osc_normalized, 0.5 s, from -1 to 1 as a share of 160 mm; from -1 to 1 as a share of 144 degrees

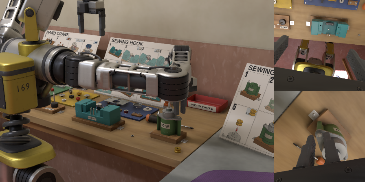R 387 -361 117, 0 0 -100, -92 39 0, 17. L 347 52 367, 0 0 -100, 0 -100 0, 110. Base. Camera -675 -1096 608, 71 63 -31, 66 -75 0

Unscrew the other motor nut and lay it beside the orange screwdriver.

[0.002, -0.003, -0.055, 0.002, 0.002, 0.000, 0.69, 0.000, 0.000, 0.000, 0.000, 0.000, 0.000, -1.00, 0.000, 0.000, 0.000]
